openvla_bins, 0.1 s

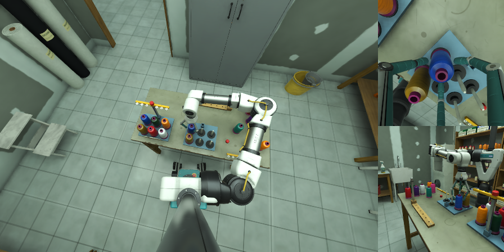R 18 6 987, 3 37 93, 100 -8 0, 64, tips 0 -38 200, 33 20 200, -33 19 200. Base. Camera 1032, 0 -36 -93

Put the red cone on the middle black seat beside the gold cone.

128 125 120 128 128 128 93 128 128 128 128 128 128 128 128 128 128 128 128
